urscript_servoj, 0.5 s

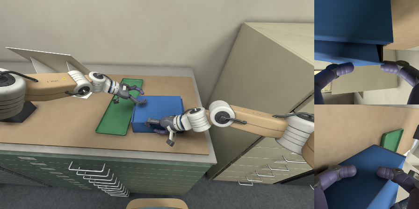R joints 61 26 -83 98 -33 -15 56, 418 30 61, 25 74 -62, 1 64 77, 30, tips 0 -24 130, 0 23 131. L joints 89 20 -126 58 4 37 0, 570 62 118, 21 -81 -54, 96 26 -3, 40, tips 0 29 130, 0 -27 130. Torso joints 602. Base. Head 0 46. Camera 98 1 553, 69 0 -72, 0 -100 0
servoj([1.0723, 0.4523, -1.4447, 1.7043, -0.5830, -0.2571, 0.9855]) # right
rq_move(195) # right
set_thumb([0.000, -0.024, 0.130]) # right
set_index([0.000, 0.023, 0.131]) # right
servoj([1.5548, 0.3494, -2.2039, 1.0044, 0.0780, 0.6373, 0.0011]) # left
rq_move(175) # left
set_thumb([0.000, 0.029, 0.130]) # left
set_index([0.000, -0.027, 0.130]) # left
set_torso([0.602])
set_base([0.000, 0.000, 0.0000])
set_head([-0.0008, 0.7996])

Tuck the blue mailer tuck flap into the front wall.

servoj([1.0724, 0.4522, -1.4448, 1.7040, -0.5830, -0.2563, 0.9846]) # right
rq_move(194) # right
servoj([1.5967, 0.3250, -2.1787, 1.0914, -0.1304, 0.4699, -0.1593]) # left
rq_move(154) # left
set_thumb([0.000, 0.032, 0.130]) # left
set_index([0.000, -0.034, 0.131]) # left
set_base([0.000, 0.000, 0.0003])
set_head([-0.0037, 0.7982])
